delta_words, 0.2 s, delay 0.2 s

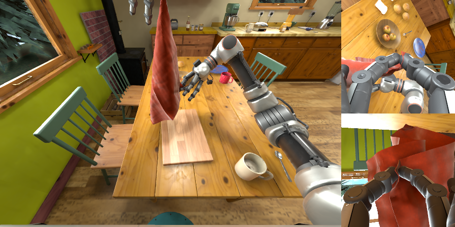R 61 313 501, -74 64 -19, 25 -1 -97, 0, tips 0 -8 146, 23 77 145, 0 7 148, -23 77 145. L -29 -22 445, 0 53 85, 64 -65 41, 0, tips 0 10 145, 23 -87 141, 0 -4 148, -23 -77 145. Base. Head 0 45. Camera 1314, 0 71 71, 100 0 0

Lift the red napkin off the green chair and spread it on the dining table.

R open 1t500529482i500500500m500458468r500500500 L right 0t500471484i500498499m500541469 B500500500
